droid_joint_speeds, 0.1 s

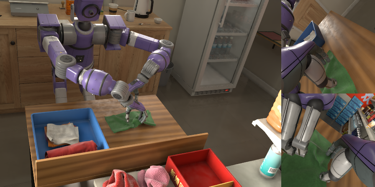R joints 115 -2 -92 51 112 -55 -46, 572 164 39, 0 2 -100, 1 100 2, 50, tips 15 14 125, 21 79 126, 4 79 125, -13 80 122. L joints 108 65 -79 113 104 -57 -54, 477 167 75, 21 0 -98, 1 100 0, 50, tips 15 -14 125, 21 -79 125, 4 -79 125, -13 -79 122. Torso joints 340. Base. Camera 1634 -404 927, -75 41 -52, 39 91 16

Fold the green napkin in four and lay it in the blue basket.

[-0.08, -0.03, 0.01, -0.07, -0.03, 0.03, -0.07, 0.47, 0.000, 0.000, 0.000, 0.000, 0.000, 0.000, 0.000, 0.000, 0.000, 0.000, 0.000, 0.000, 0.00, 0.00, 0.00, 0.00, 0.00, 0.00, 0.00, 0.48, 0.000, 0.000, 0.000, 0.000, 0.000, 0.000, 0.000, 0.000, 0.000, 0.000, 0.000, 0.000, 0.000, 0.000, 0.000, 0.00]
